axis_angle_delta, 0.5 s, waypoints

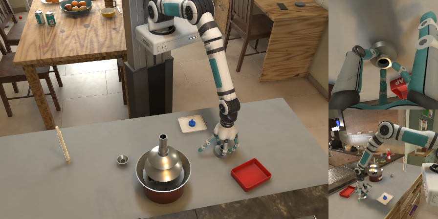R 676 -36 34, 5 0 -100, 100 -2 5, 47, tips 0 -32 147, 107 -35 134, 18 26 146, -18 25 147, -108 -35 134. Base. Camera 1313 -745 1096, -64 38 -67, 52 85 0

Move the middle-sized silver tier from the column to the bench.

position: 0.2 -0.4 2.8; gripper: 5.1; thumb: 0.0 -0.1 0.0; index: 0.5 -0.2 -0.5; middle: 0.1 0.1 0.0; ring: -0.1 0.2 0.0; little: -0.6 -0.1 -0.6
